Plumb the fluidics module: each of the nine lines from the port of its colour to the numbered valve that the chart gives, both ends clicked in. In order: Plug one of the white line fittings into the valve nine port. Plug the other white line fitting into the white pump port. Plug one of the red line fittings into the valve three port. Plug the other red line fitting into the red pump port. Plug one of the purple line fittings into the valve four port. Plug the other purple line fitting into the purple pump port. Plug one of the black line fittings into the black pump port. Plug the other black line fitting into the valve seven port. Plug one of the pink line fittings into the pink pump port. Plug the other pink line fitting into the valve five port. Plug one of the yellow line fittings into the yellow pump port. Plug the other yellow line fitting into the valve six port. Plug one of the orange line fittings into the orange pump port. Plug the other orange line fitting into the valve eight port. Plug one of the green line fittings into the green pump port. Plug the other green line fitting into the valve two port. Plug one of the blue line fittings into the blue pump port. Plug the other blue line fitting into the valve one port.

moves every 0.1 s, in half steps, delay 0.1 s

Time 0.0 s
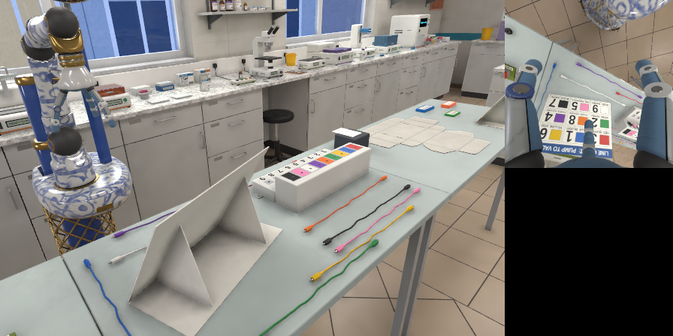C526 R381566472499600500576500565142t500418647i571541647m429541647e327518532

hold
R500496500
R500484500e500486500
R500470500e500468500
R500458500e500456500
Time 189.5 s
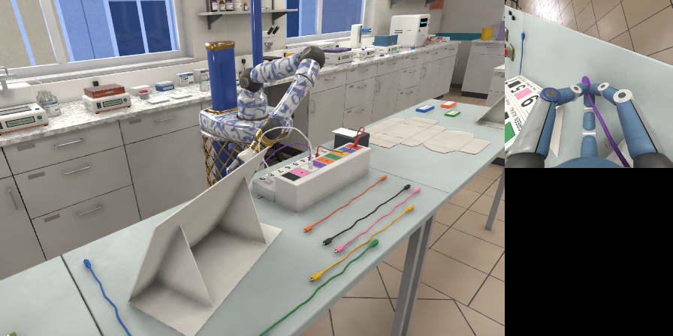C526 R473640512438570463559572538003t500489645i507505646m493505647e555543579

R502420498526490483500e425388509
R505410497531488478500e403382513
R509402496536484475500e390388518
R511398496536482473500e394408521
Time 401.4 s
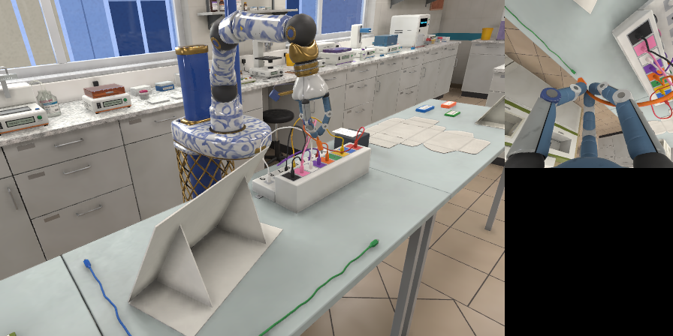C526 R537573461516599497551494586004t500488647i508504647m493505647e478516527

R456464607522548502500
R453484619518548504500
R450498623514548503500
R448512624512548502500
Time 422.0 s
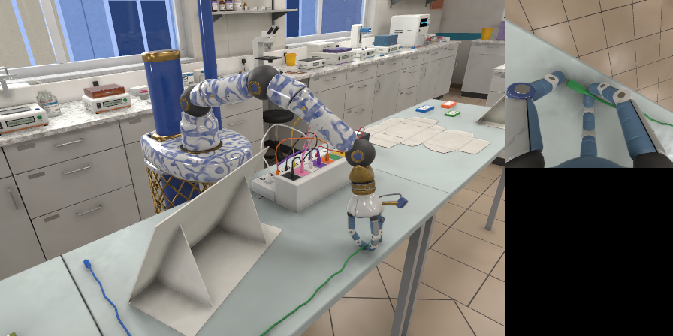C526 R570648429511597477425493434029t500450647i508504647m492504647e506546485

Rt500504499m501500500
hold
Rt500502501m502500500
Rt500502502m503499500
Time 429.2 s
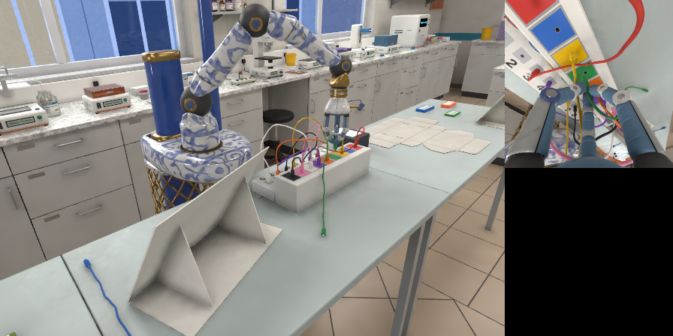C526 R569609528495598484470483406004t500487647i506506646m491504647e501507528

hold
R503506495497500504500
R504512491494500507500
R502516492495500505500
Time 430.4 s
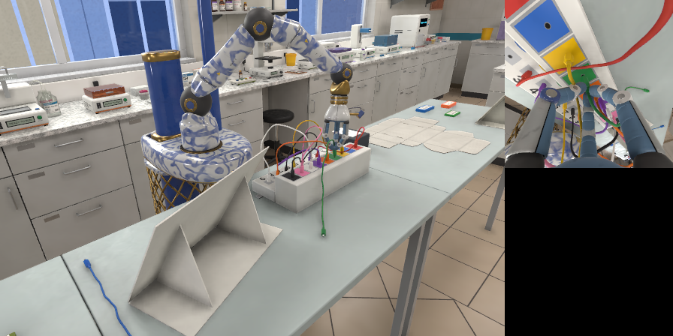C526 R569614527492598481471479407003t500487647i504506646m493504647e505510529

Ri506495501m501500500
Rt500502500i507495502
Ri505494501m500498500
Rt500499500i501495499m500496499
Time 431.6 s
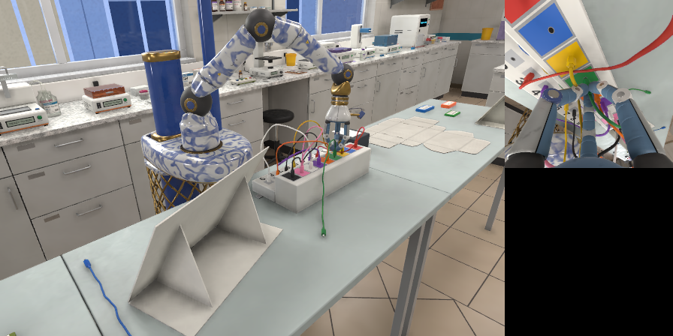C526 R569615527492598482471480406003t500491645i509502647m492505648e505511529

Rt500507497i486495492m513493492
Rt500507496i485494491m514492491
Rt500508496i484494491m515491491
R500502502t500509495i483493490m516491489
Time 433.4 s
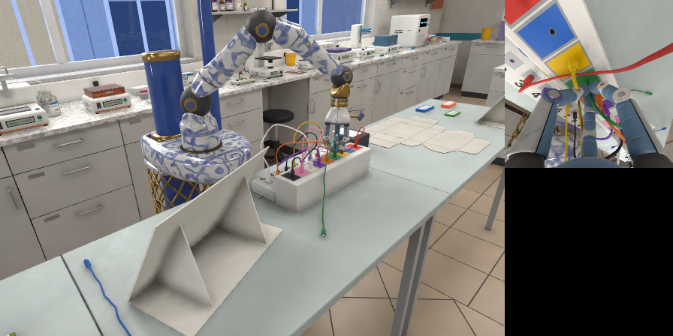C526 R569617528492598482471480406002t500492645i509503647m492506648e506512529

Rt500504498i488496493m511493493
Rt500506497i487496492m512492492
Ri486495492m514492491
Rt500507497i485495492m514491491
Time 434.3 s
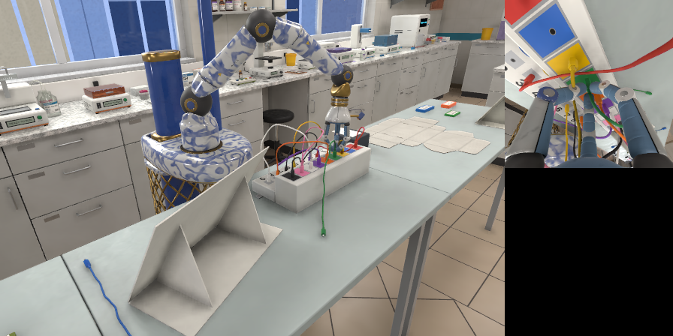C526 R569616528492598482471480406017t500482646i514507646m487508646e506511529

Rt500483499i511507500m489506500
Rt500489499
Ri501501500
Rt500498500
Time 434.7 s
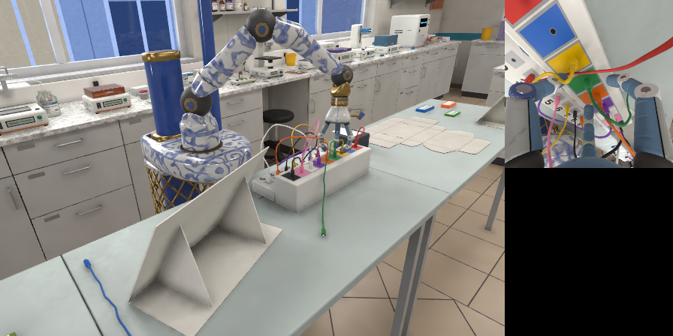C526 R569616528492598482471480406065t500455646i533519647m466519647e506511529

Rt500501500
R499500504t500503500
R502498509t500504501
R505492515t500504501
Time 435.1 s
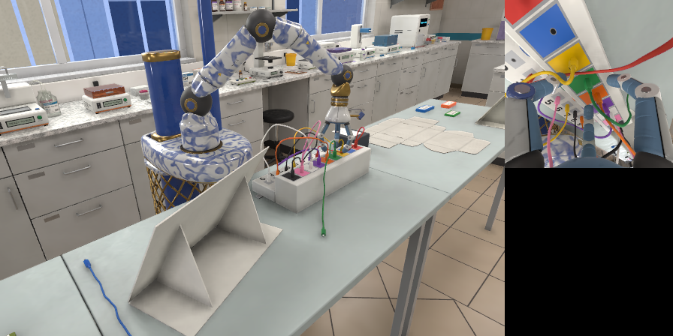C526 R569616528492598482471480406066t500455646i534520647m466519647e506511529

R506482522t500503501
R507464526500496500500t500502500e495494503
R507444524502490502500t500501500
R504424511503478505500t500501500
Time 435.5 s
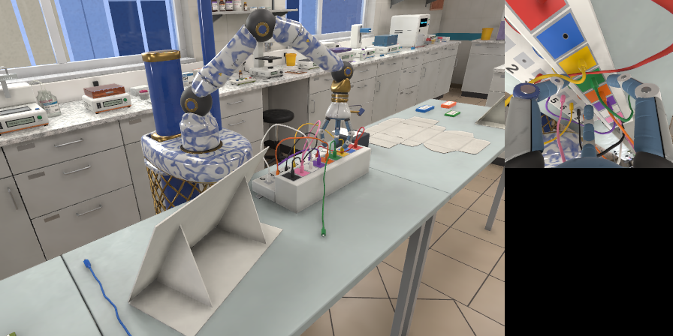C526 R571612533492598482472480406063t500460647i534520647m466519647e506511531

R499410494507462507500
R490404471508444510500
R484410450512430513500
R478422430513422515500
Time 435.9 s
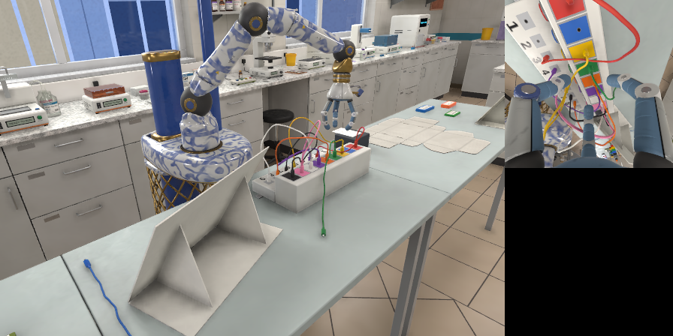C526 R570594532492598483498483401062t500461647i534520647m466519647e500506529

R475440413513418515500
R471456400514414513500
R469472394514414513500
R466484389512414511500e469502441
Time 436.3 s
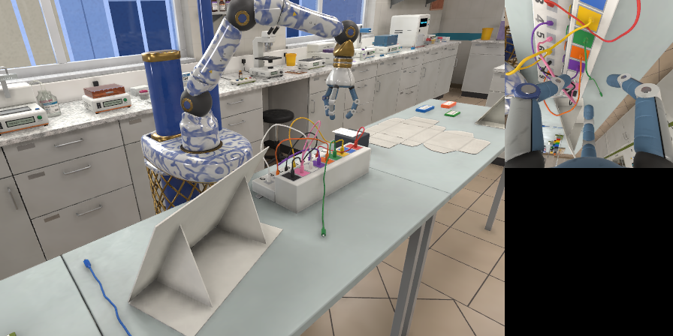C526 R565581515491599489555495417062t500461647i534520647m466519647e491502519

R466494387512416511500
R466500387514416509500
R466506387514414509500
R467516391513414507500
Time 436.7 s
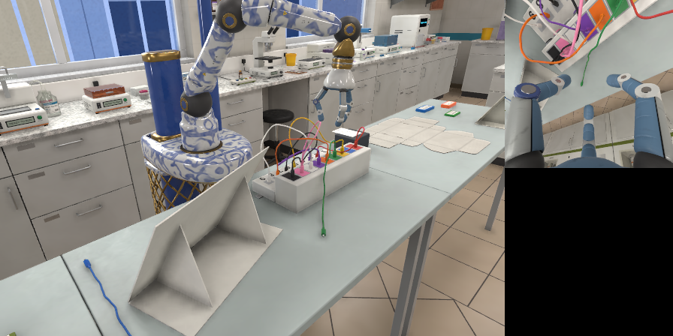C526 R558579491490599493593507464062t500461647i534520647m466519647e485503507

R467526393513414505500
R469542402515414505500
R473560413515414505500
R478580428514414503500e493552433
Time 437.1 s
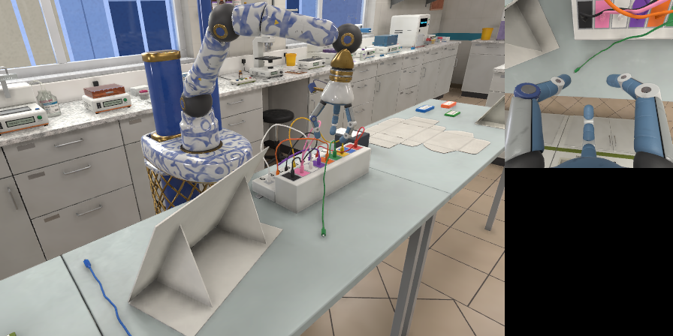C526 R551584470489599498596512526062t500461647i534520647m466519647e481509494

R483594443514416501500e493558435
R486604456515416499500e498562440
R492610470515418499500e503564447
R494618480513428498500e506568452
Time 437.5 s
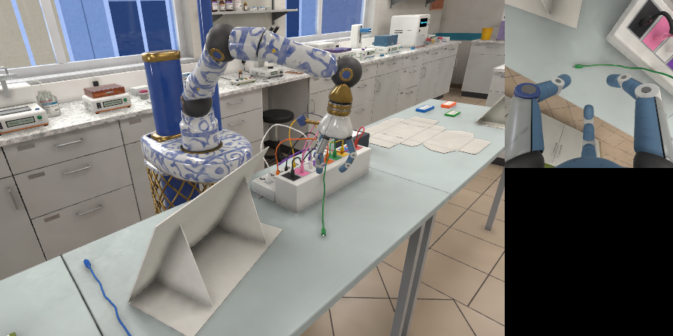C526 R547603457487599503563506577062t500461647i534520647m466519647e480521481

R497622487511442498500
R498616491509460498500
R499602494504476499500
R498578498
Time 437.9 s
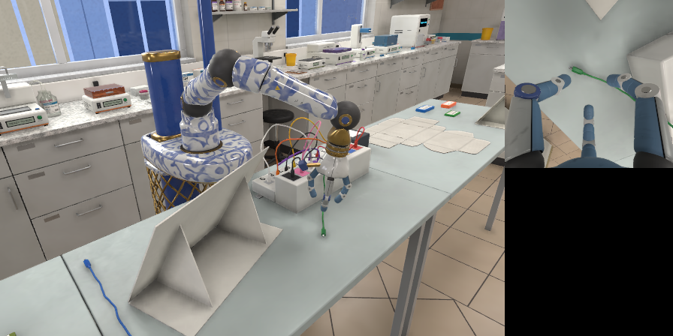C526 R545629454486599506524497597062t500461647i534520647m466519647e482536472

R498552500
R498528500
hold
hold
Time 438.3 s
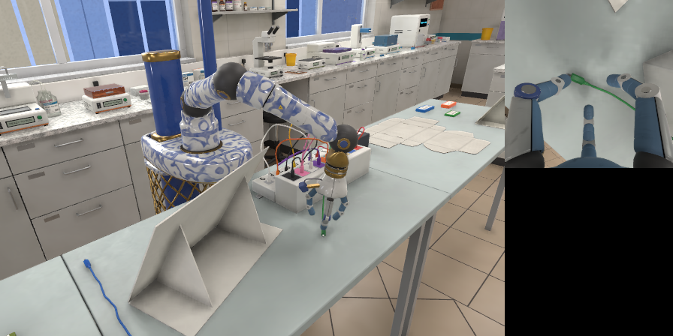C526 R545641453486599506520497598062t500461647i534520647m466519647e484542470

hold
Rt500496500i499499500m501500500
R500500500500498500500i493496502m507496502
hold
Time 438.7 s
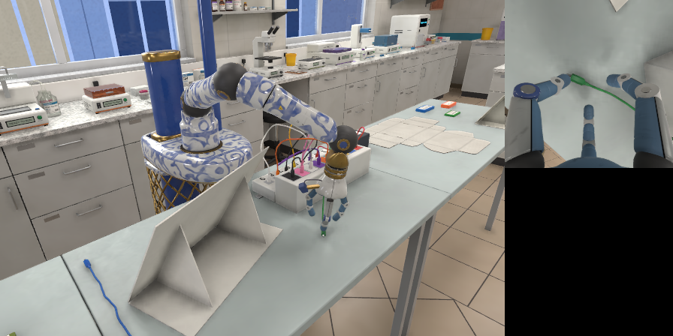C526 R545641453486599506520497598063t500459647i533519647m467519647e484542470

Ri492496502m508496502
R500498500i490494500m510494500
Ri489494499m511494499
Ri489493498m512493498
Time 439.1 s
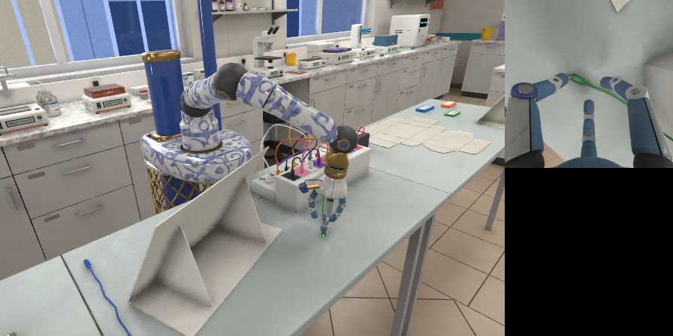C526 R545641453486599506519497598048t500457647i523513649m477513649e484542470

Ri492495498
hold
hold
hold
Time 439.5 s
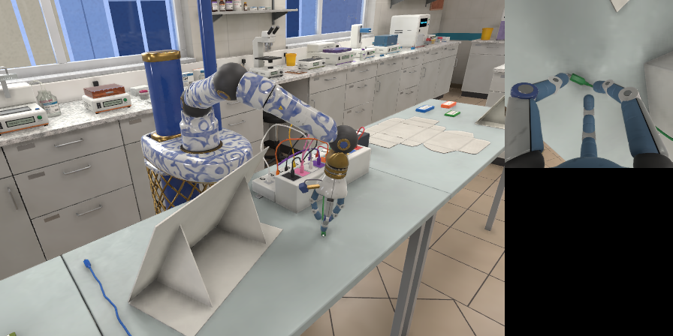C526 R545641453486599506519497598033t500457647i514508647m487508647e484542470

R502510502
R501520504500498498500
R501522504
R500516502
R500514502
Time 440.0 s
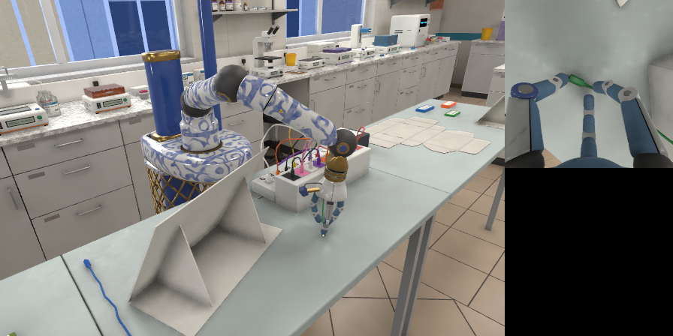C526 R545644454487599506518497598033t500457647i513508647m487508647e485544470

R500514500
R500512500
R500508500
hold
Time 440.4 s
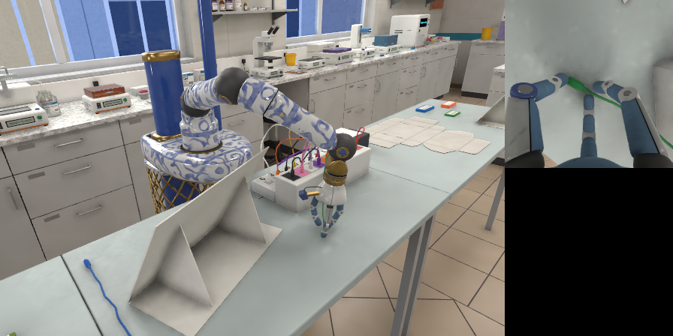C526 R545647454487599506518497598034t500456647i513508647m487508647e485545469

R500502500t500502500
Rt500502500
Rt500502500
Rt500502500
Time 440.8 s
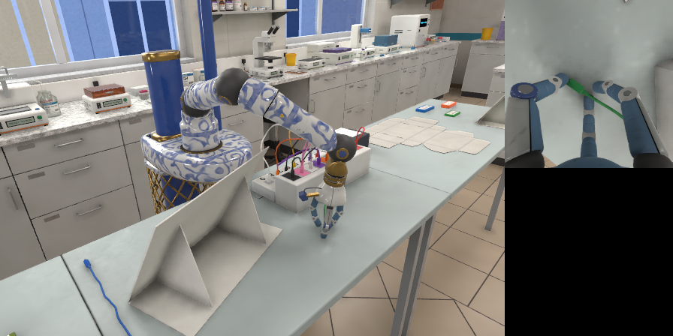C526 R545648454487599506518497598033t500457647i513508647m487508647e485545469

hold
hold
Rt500499500
Rt500498500i494496500m506496500
Rt500497500
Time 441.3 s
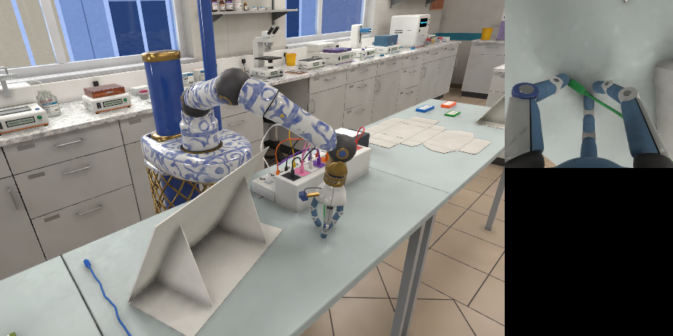C526 R545648454487599506518497598032t500458647i513508647m487508647e485545469

Rt500497500
hold
Rt500500501
Rt500501500i499500500
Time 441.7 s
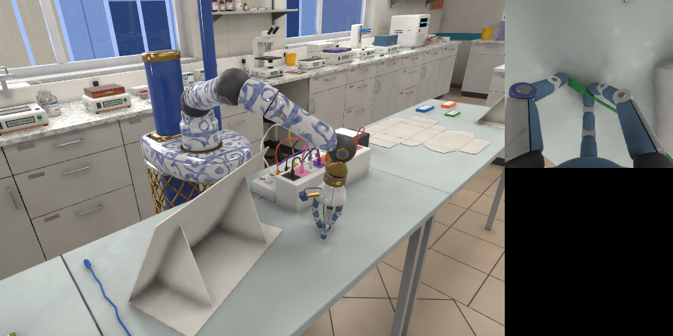C526 R545648454487599506518497598026t500455646i508504647m492504647e485546469

Rt500502500
Rt500503500
Rt500504499
Rt500504499
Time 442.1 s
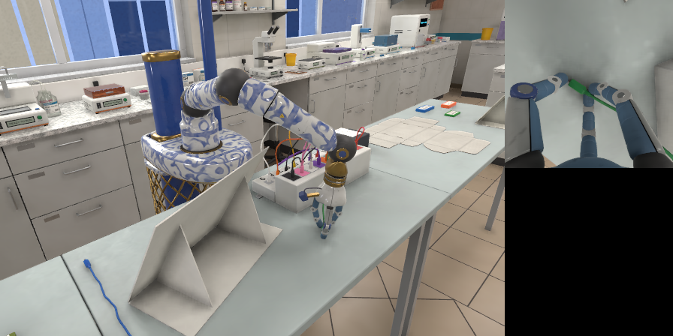C526 R545648454487599506518497598024t500456647i507504647m492504647e485546469

hold
Rt500501500
Rt500498500
R500498502489498502500t500496501
R501498504468496506500t500495501e523468525
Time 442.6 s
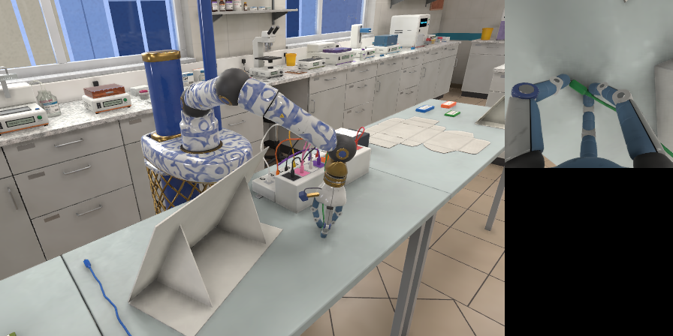C526 R545648454487599506518497598023t500459646i507504647m492504647e485546469

R502496509449494510500t500498501
R502494511436492512500
R502492511432490513500t500501500
R502492513432490513500
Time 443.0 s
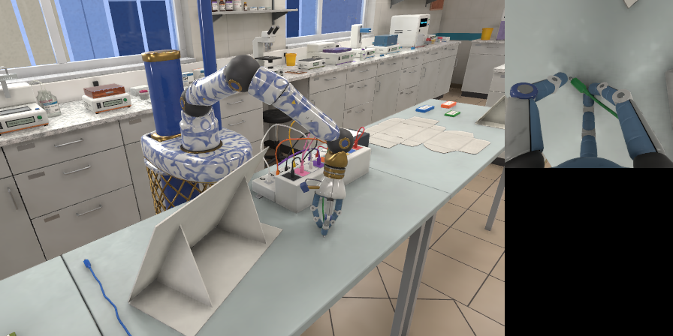C526 R545647454481595474513529595025t500456647i507504647m492504647e494537478

R502490511438492512500e569502573
R502490509451492508500t500501500
R501492504466494505500
R500494502483498503500
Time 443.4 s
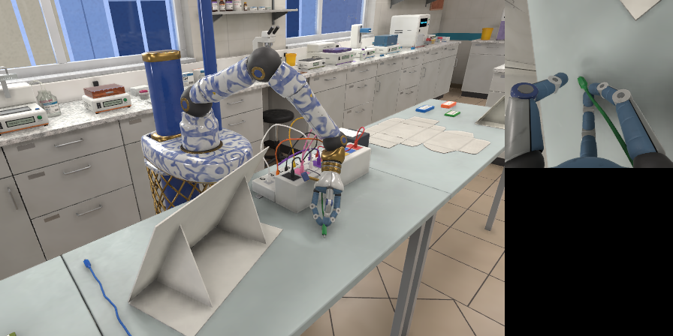C526 R546645455478574437504566575025t500456647i507504647m492504647e507536493

hold
hold
hold
Rt500510500
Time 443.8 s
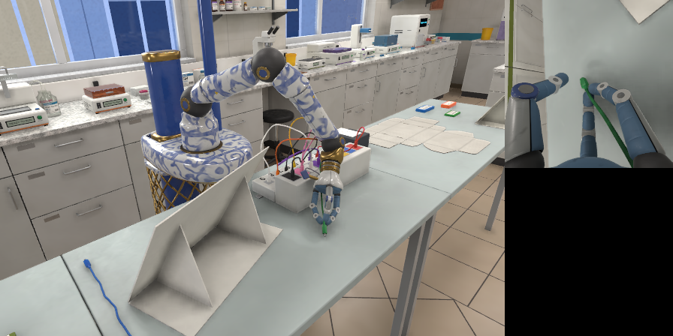C526 R546644455477569431502571570024t500457647i507504647m492504647e510536495

R500500500t500504503
Rt500504503
Rt500505502
Rt500509501
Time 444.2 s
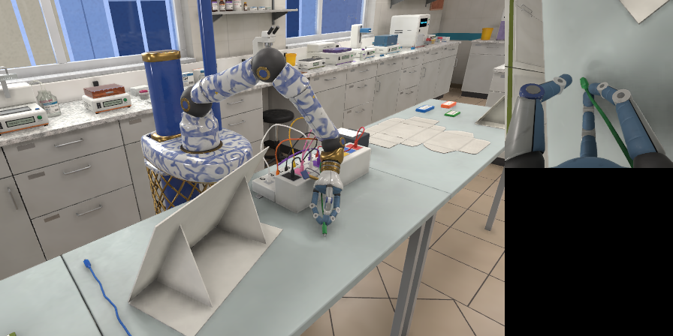C526 R546644455477569431502571570021t500462649i507504647m492504647e510536495

Rt500510500
Rt500511499
Rt500511498
Rt500511498
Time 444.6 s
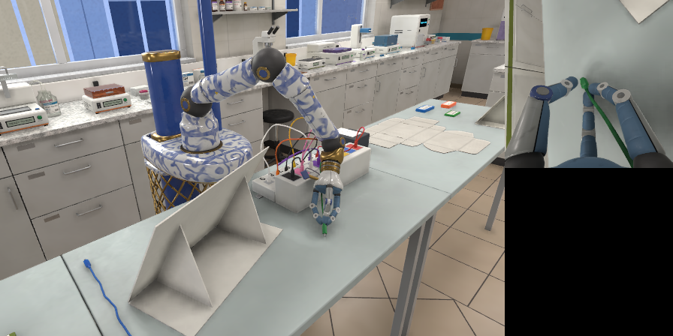C526 R546644455477569431502571570013t500473650i507504647m492504647e510536495

Rt500511498
Rt500508498
hold
hold
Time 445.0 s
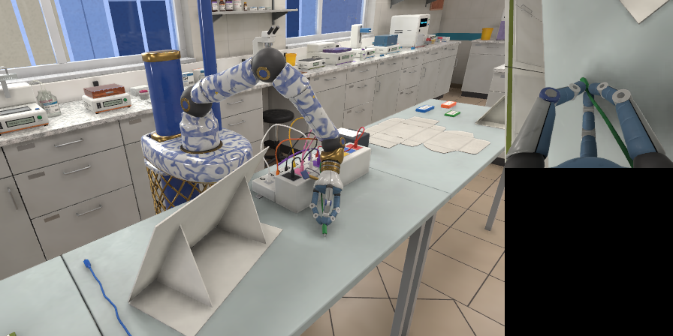C526 R546644455477569431502571570004t500487647i507504647m492504647e510536495

Rt500503499
Rt500504498
Rt500504498m501500499
R500494500
